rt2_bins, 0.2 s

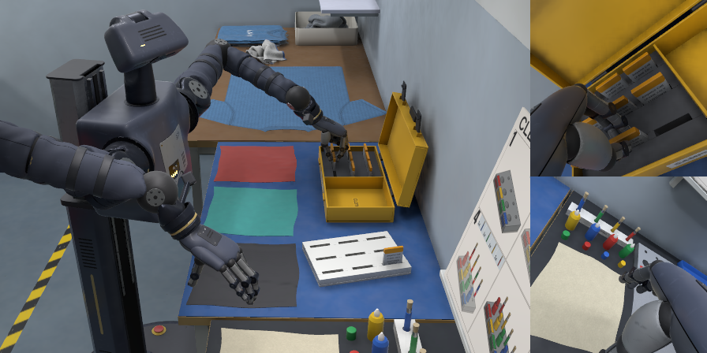R 367 -395 211, 0 0 -100, 100 0 0, 96, tips 15 -12 123, 21 106 124, 4 106 125, -13 107 122, -28 104 102. L 447 459 64, 5 0 -100, -95 -30 -5, 2, tips 15 -37 124, 24 -54 126, 6 -55 125, -10 -42 56, -22 -42 51. Base. Camera 681 -1268 946, -22 85 -48, 97 25 -1

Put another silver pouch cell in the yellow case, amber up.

0 128 128 128 128 128 128 0 128 128 128 128 128 128 128 128 128 128 128 128 128 128 128 128 128 128 128 128 128 245 127 135 130 129 123 130 128 124 130 128 128 128 128 128 128 128 128 128
